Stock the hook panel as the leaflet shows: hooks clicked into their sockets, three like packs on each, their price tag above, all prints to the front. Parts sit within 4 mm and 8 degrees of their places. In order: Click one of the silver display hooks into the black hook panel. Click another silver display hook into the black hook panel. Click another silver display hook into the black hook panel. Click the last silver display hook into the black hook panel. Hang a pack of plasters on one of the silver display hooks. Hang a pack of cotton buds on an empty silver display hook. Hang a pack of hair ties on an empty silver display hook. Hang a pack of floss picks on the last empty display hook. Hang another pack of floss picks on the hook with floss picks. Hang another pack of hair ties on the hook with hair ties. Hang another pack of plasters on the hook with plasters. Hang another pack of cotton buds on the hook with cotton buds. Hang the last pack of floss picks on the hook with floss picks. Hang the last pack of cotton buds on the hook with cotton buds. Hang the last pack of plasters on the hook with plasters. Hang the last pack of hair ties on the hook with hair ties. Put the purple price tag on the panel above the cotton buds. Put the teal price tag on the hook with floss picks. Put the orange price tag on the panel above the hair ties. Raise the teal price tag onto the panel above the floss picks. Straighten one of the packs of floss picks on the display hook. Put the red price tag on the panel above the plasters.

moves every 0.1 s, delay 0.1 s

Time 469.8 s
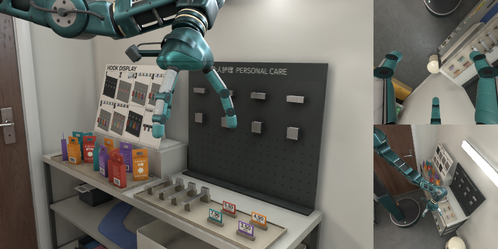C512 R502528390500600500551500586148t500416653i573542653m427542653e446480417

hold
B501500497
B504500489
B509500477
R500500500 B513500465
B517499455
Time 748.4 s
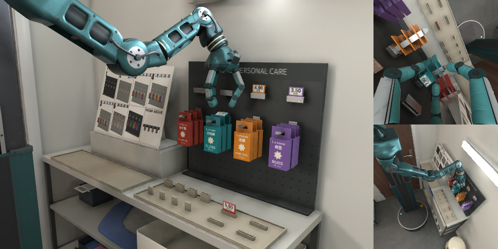C512 R525534484494599489402496519054t500465653i530517652m469518652e465501451

R500510510498502504500
R502505504
R501501501501501501500
R500500501
R500500501
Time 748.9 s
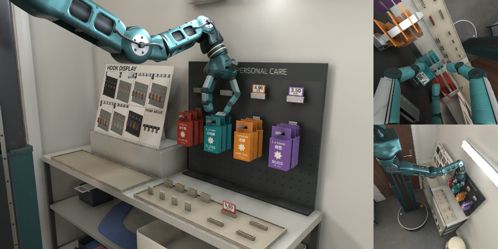C512 R524538488488598486403491522054t500465653i530517652m469518652e466493456

hold
hold
R501501500
R502503500501499500500
R502504501
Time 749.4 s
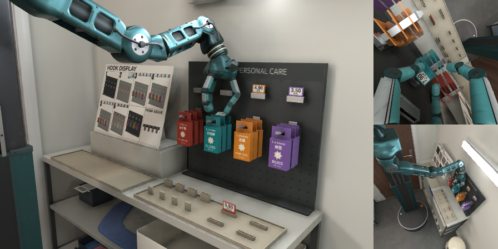C512 R524539488488598486403491522054t500465653i530517652m469518652e466493456

R502505502500499500500
R502505503
R501505502
R500500500
R501498501
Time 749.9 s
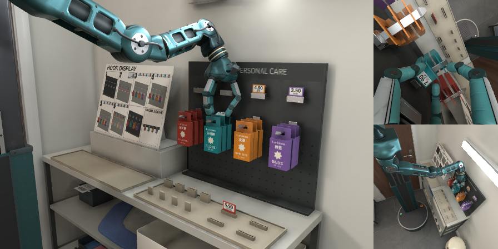C512 R525541489489598487403491521054t500465653i530517652m469518652e466493456

hold
hold
hold
hold
R501501502500500500500
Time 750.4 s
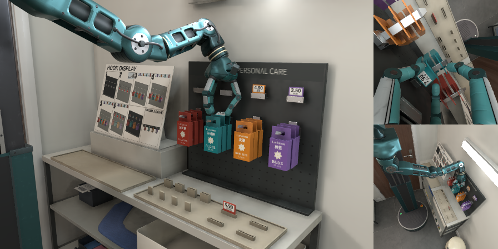C512 R525540489488598487403491521054t500465653i530517652m469518652e466493456

R501503502501500500500
R500504502501500500500
R500505501501500500500
R500506501
R500505500499500500500
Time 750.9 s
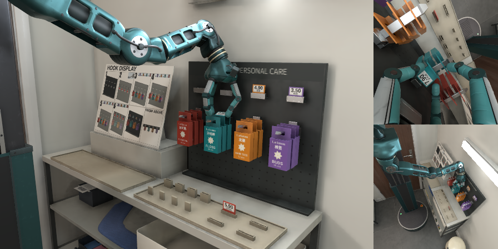C512 R525542489490599490402492521054t500465653i530517652m469518652e466494456

R500503500
R500503500
hold
hold
hold
hold
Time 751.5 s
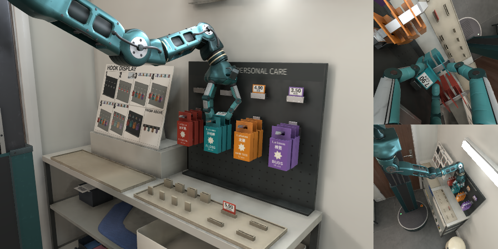C512 R525543489490599489402493521054t500465653i530517652m469518652e465495455

hold
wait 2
Rt500504500i497498500m503498500
Rt500505500i496498500m504497500
Ri496498500
Rt500503499i496498499m504498499
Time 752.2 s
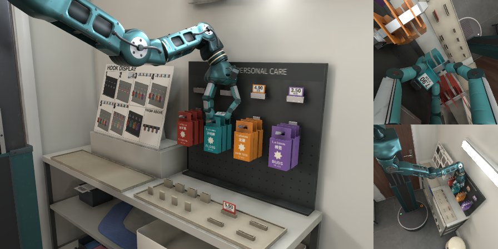C512 R525543489490599489402493521047t500469653i528516652m472516653e465495455

Rt500503499i496498499m504498499
Rt500504499i496498499m505497499
hold
hold
hold
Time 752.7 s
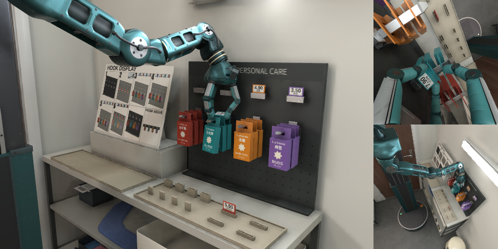C512 R525543489490599489402493521042t500470652i523513652m473516653e465495455

Rt500502499i501500500m503498499
hold
Rm502499499
Rm503498499
Rt500504499i499499499m504498498
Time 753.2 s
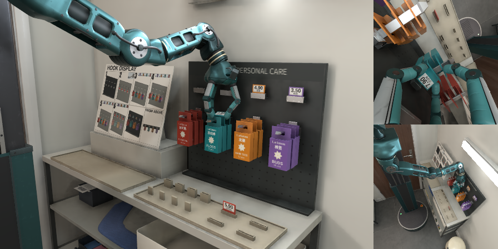C512 R525543489490599489402493521043t500470652i524514652m473516653e465495455

hold
Ri499499500
hold
hold
R500498500
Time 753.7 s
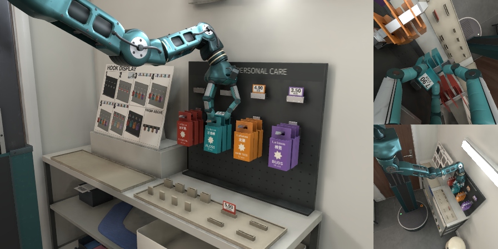C512 R525543489490599489402493521042t500470652i523513651m473516652e465495455

R500495500
R500492500
R500491500501500500500
R500493500502500498500
R500496499504500497500
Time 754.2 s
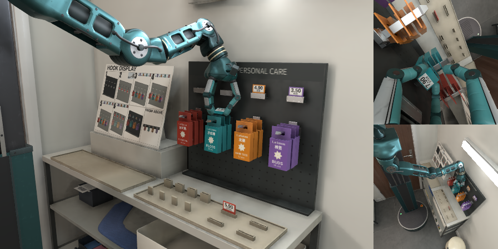C512 R525540490491599490402493520042t500470652i522513651m473516652e466495455

R499496498507500494500
R498494496510500492500
R496492495512500489500
R496491495515501487500
R496490495519501484500
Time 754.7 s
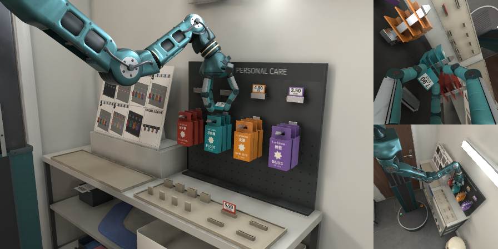C512 R525537489506600507402505520042t500470652i522513651m473516652e460507449

R498487496521501482500
R501484499523501480500
R504481502526500478500
R506480504527500477500
R507481506525501478500
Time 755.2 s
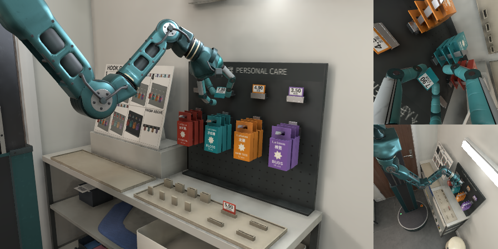C512 R526528489540579546409529529042t500470652i522513651m473516652e447524435

R508489509520501483500
R510498512514500489500
R510503511508500493500
R506504508505500496500
R502502504503500498500
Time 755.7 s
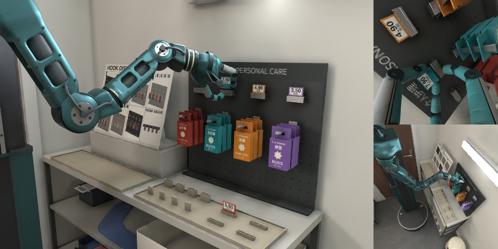C512 R531523494556553564417540539041t500470652i522513651m473516652e439531428

hold
hold
hold
hold
hold
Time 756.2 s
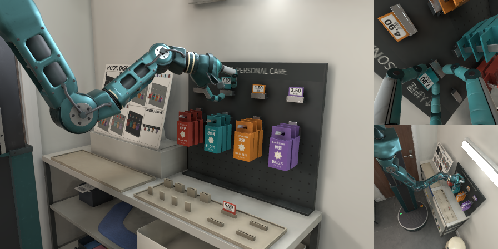C512 R531524495556551565418540540041t500470652i522513651m473516652e438531427

R501501501500500499500
R502502502
R502502502500500498500
R502502502
R501504501500500499500
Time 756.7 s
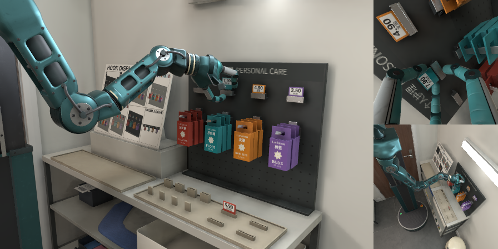C512 R532524496558550565419542540041t500470652i522513651m473516652e438531427

R500504500
R500504500
R500504500
R500504500
hold
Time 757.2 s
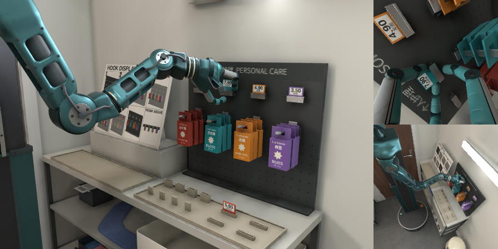C512 R532526496558549565419543540041t500470652i522513651m473516652e437531427

hold
hold
Rt500502500m502499500
Rt500501500m500500501
Rt500499500i501501500m499500500
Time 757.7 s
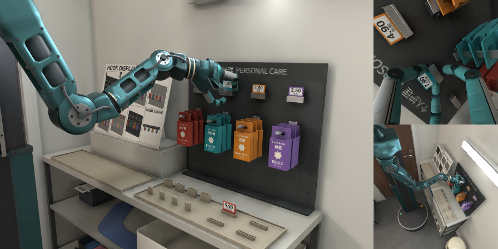C512 R532527496558549565419543540042t500470653i522513651m473516652e437531427

Rt500498500i502501500m499501500
Rt500498499i503502500m498501499
Rt500497500i503502500m497502500
Rm498501500
Rt500498500i504502500
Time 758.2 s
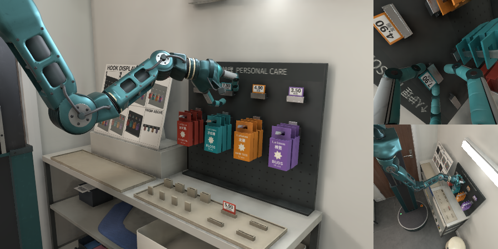C512 R532527496558549565419543540049t500467652i525515651m470517652e437531427

Ri504502501
Ri504502501
hold
hold
R495498494
R490495489
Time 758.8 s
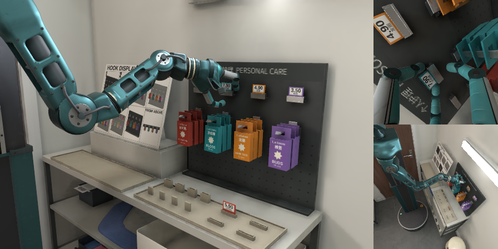C512 R532527496558549565419543540053t500465652i530517652m470518652e437531427

R487495485498500501500
R486496485495500503500t500502500i498499500m502499500
R489502489490502508500t500508500i493496500m507496500
R493508494484502513500t500511500i490494500m510494500
R498514498477502519500t500511500i490494500m510494500
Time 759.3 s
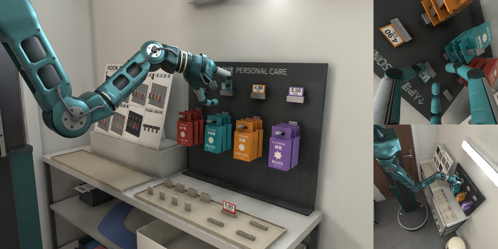C512 R525526489554560558416540537044t500470652i526515652m473515652e435533425

R501519499472501524500t500511500i490494500m510494500
R502519499471501526500t500501500i498499500m501499500
R501516499473501526500t500503499i495497498m504497498
R499511497478500523500t500504500i496498500m503498500
R497508496483500518500t500504500
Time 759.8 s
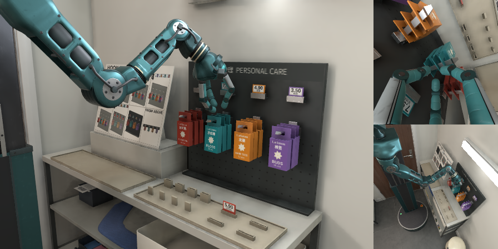C512 R525537487520596519404515525023t500480652i516509652m483510652e452519441

R497506496489500512500t500504501m502499501
R497503497494499507500t500501500i498499499m502499499
R499501498497500503500t500503499i495497498m504498498
Rt500501500i499500500m502499500
hold
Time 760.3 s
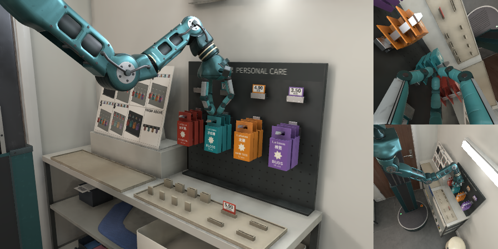C512 R523539485503600504403503523012t500485652i511507651m487507651e459509447

hold
hold
R500503500499500501500
R500506500498500502500
R500506501498500502500
R500505501
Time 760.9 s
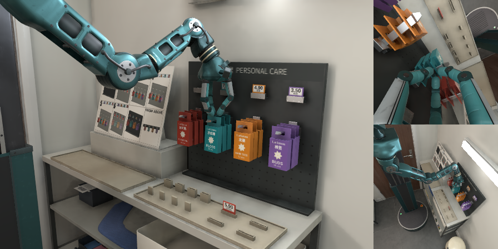C512 R523541485502600502403501523013t500485652i512507652m487507652e459509448

R500505500499500501500
R500505500
hold
hold
Rt500503500i498499500m502499500
